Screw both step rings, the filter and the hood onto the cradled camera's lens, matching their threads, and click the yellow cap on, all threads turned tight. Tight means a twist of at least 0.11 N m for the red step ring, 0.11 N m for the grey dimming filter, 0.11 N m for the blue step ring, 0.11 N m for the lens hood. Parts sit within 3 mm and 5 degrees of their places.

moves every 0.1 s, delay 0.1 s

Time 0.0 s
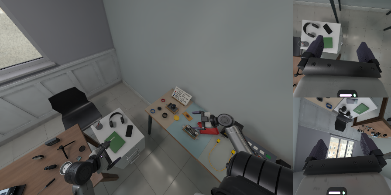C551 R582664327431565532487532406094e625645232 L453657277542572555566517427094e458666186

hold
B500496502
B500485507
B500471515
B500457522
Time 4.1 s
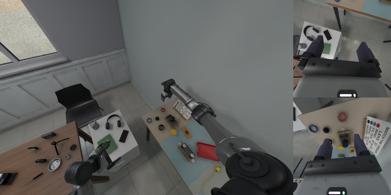C552 R544683392500600500586500551062e582630320 L454657277542572555566517427094e459665185

hold
R500501500
R500504500e500504500 L500504500e500504500
R500510500e500510500 L500510500e500510500
R500516500e500517500 L500517500e500517500
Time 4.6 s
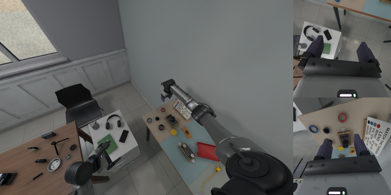C552 R544683392500600500586500551062e582630319 L454658277542572555566517427094e459665185

R500522500e500521500 L500522500e500521499
R500526500e499523500 L500526500e501522498
R500526500e499522499 L500526499e501522498
R500523500e499522500 L500523500e501521499
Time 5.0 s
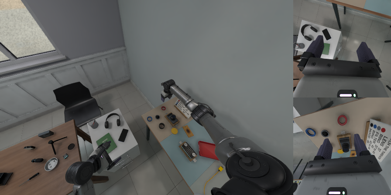C551 R540684394500600500586500551062e577629321 L449659279542572555566517427094e454665187

R500521500e500521500 L500521500e500521500
R500520500e500521500 L500520500e500521500
R500520500e500521500 L500520500e500521500
R500520500e500521500 L500520500e500521501
